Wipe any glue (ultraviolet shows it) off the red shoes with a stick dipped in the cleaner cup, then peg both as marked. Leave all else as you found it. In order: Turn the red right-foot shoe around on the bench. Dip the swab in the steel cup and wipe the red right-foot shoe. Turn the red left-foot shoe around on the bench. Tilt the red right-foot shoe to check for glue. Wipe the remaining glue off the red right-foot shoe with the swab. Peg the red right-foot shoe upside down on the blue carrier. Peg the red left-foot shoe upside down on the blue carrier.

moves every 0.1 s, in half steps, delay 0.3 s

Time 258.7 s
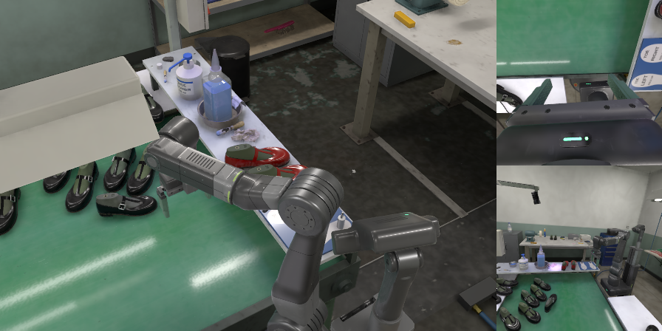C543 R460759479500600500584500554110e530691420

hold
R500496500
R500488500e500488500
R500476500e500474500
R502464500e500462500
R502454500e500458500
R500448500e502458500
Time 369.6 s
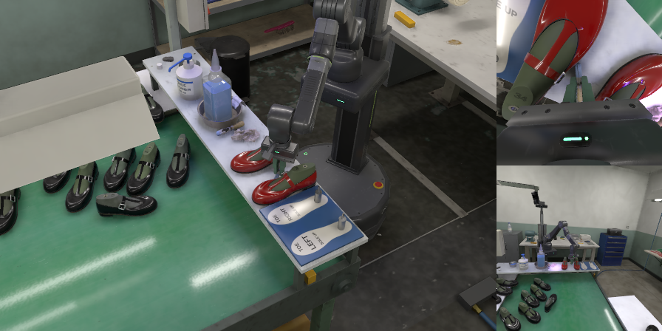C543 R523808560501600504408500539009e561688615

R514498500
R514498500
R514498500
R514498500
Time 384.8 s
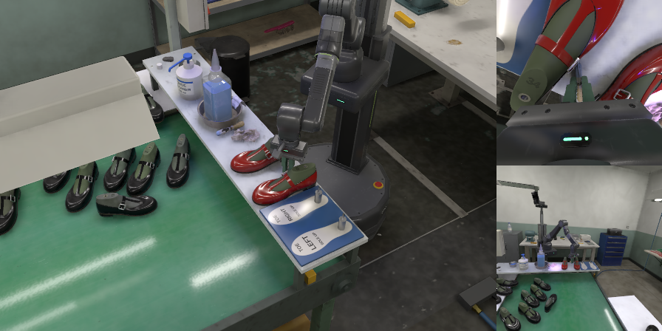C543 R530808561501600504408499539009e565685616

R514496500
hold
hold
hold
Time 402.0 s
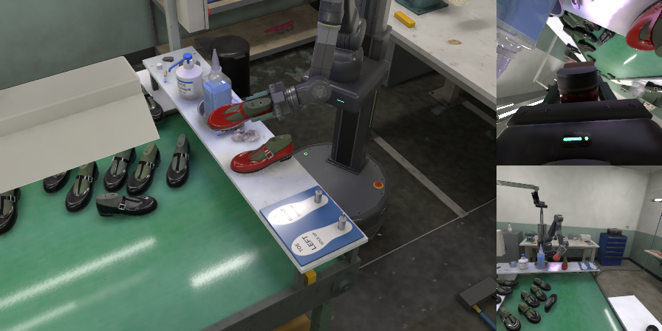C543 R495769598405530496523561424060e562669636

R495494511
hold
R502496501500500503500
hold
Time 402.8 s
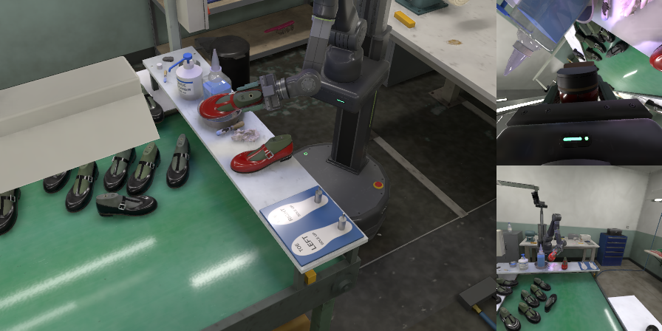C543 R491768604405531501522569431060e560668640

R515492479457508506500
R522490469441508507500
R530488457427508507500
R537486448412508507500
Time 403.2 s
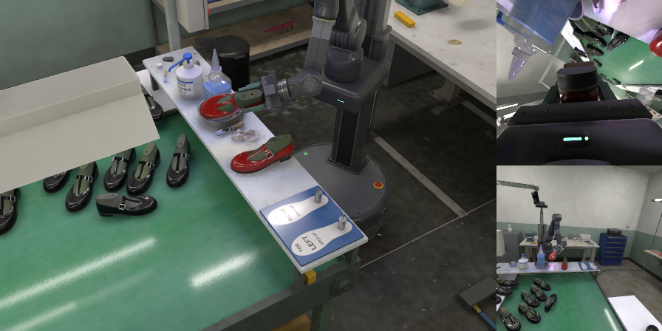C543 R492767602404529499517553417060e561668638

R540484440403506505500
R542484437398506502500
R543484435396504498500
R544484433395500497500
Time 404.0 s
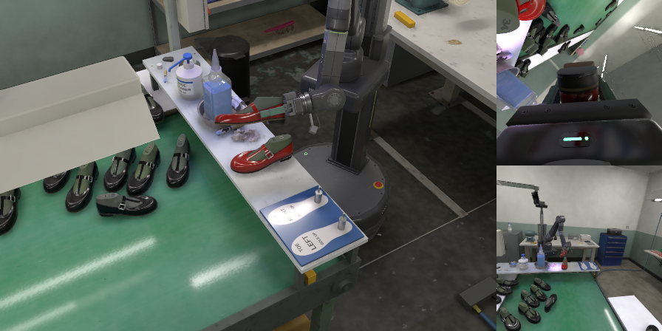C543 R509763576403511477508426433060e570674627

R546488435397488484500
R546488435397486479500
R547490433398484478500
R547494433400482476500
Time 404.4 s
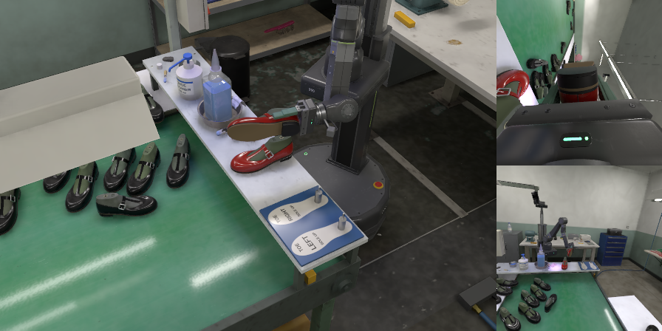C543 R519761561406500467499400505060e575679620

R547498433401480474500
R547502433402478473500
R549508434406476473500
R545518439417476476500
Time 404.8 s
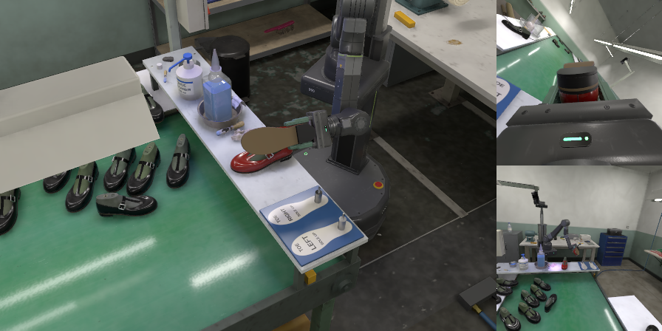C543 R529760545409489459477432570060e579686612

R541530445432478479500
R531548456455484483500
R524560466477490491500
R514554480492494497500
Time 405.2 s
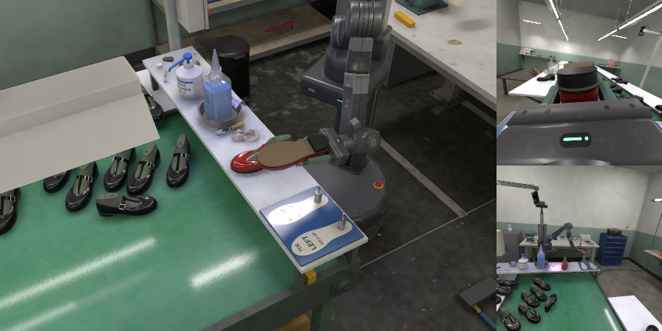C543 R539765531414479454455489589060e584698603

R506540492500498500500
R502518501
R500502503502500501500
hold
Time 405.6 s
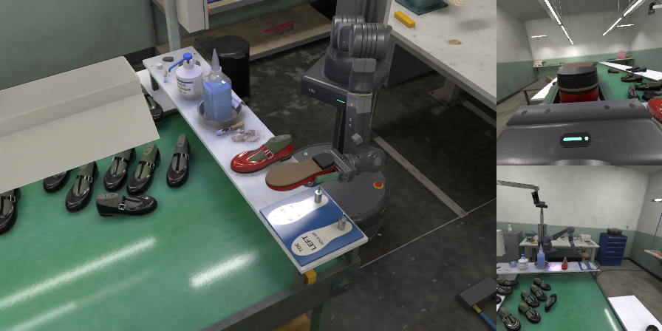C543 R543777526415479452451500587060e586709597

hold
hold
hold
R500504503496500502500
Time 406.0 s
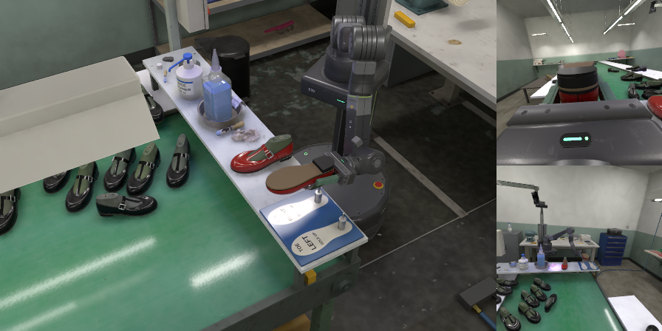C543 R543777526415480452451499587060e586709597

R502510504
R503512502
R500510503
R499510504
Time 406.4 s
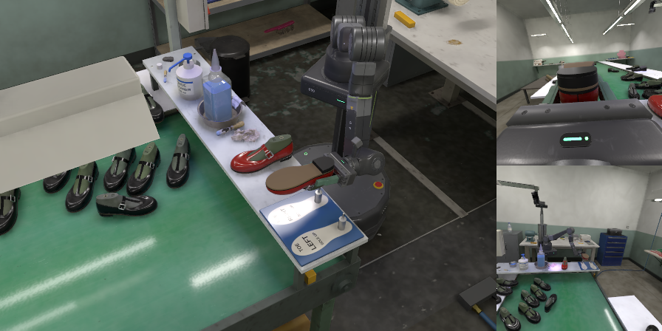C543 R543779526415479452451500587060e586711596

R498510503
R499514502
R499518502
R499518502
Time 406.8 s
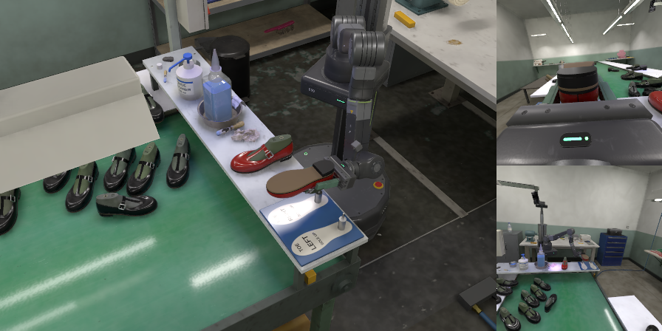C543 R543782526415479452451500587060e586714595

R499516502
hold
hold
R499496502
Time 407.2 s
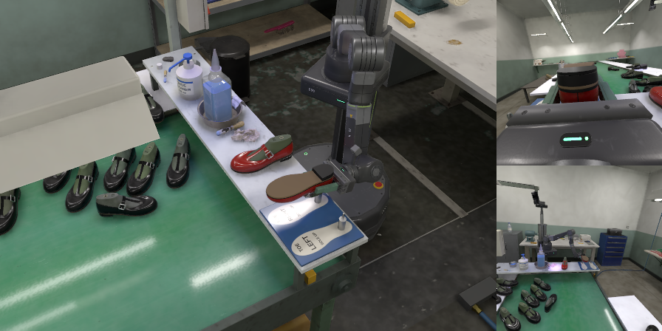C543 R543787526415479452451500587060e586718594

hold
R499498502500500500528
hold
hold
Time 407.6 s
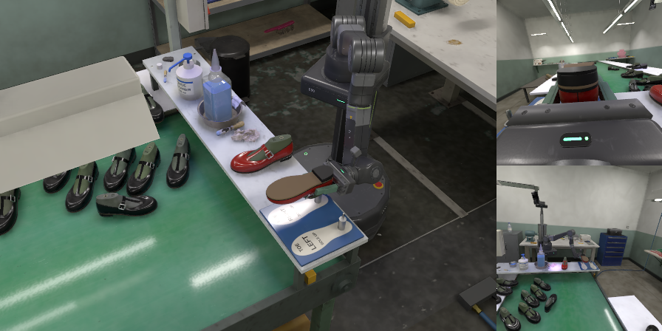C543 R543787526415479452451500587060e586718593

hold
hold
hold
R502498504
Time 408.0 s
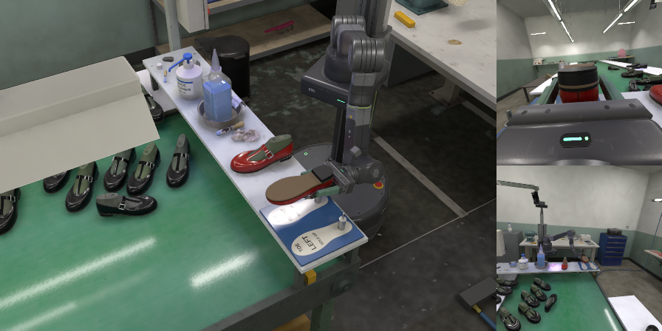C543 R543787526415479452451500587088e586718593

R512498511
R526498518
R545494529
R558490536
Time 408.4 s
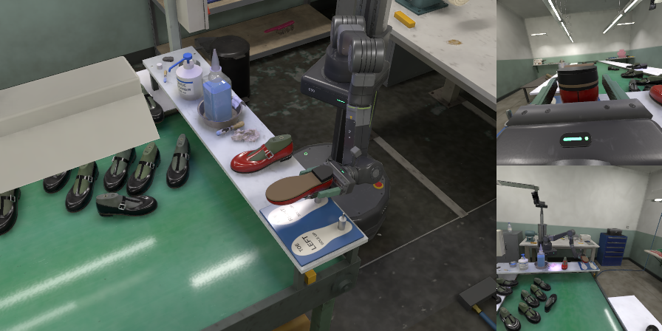C543 R544787526415479452451500587088e587718593

R566484539
R563478539
R550478533
R533482523
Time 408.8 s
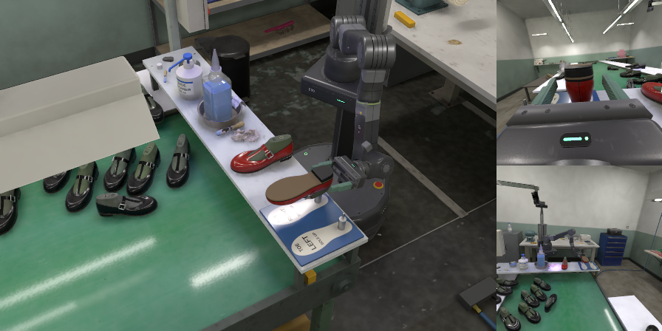C543 R556786533415479452451500587088e596714595

R515490510
hold
hold
hold
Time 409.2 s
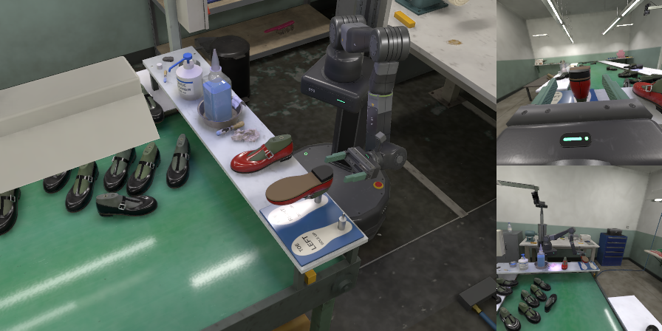C543 R564782538415479452451500587088e603710597

hold
hold
R505486511502498501500
R510474517505498503500
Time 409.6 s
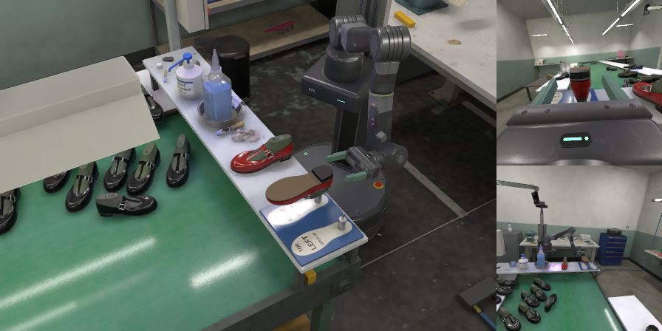C543 R564782538415479452451500587088e603710597

R512470525517500507500
R506476533532504513500
R500482542548506522500
R494490547561508528500
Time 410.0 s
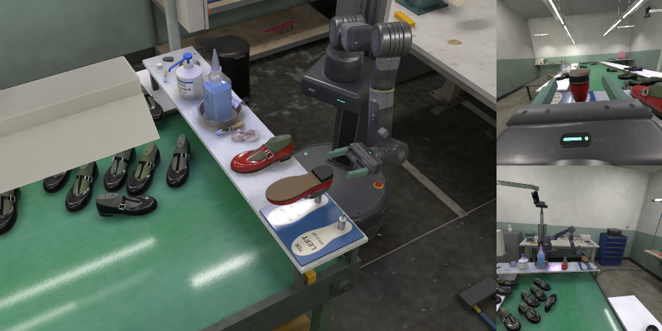C543 R566779540416480450450493587088e604706600

R486498554572508533500
R482506561581510537500
R478510563589510540500
R476514562591510542500
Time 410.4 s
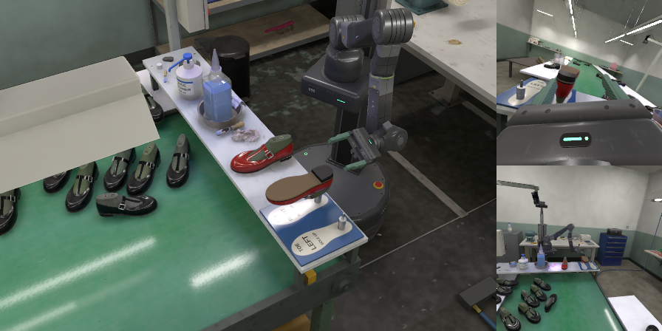C543 R565777550417486446461447575088e603698605

R474518562589508543500
R472520561589506543500
R471520558591504542500
R471522558592504540500
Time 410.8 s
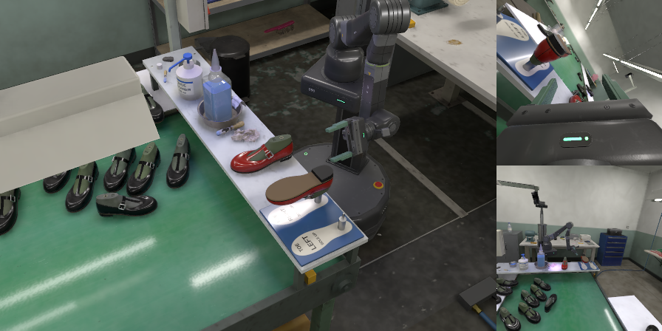C543 R560780563416496446489404525088e600693607

R469526559592502540500
R467528557593502538500
R464530555591500537500
R462532554588498535500
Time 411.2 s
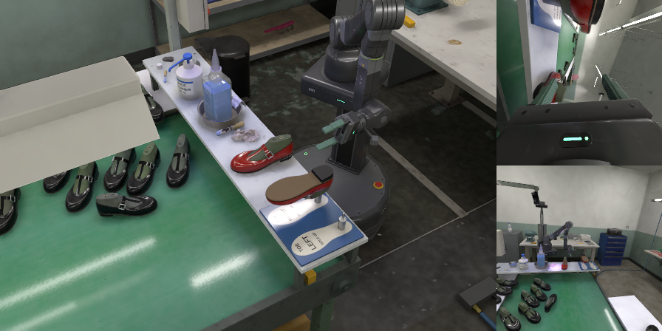C543 R554785575415507449518411458088e596691608

R462534547580498529500
R464534538570500525500
R464532526556502517500
R467530516542502513500
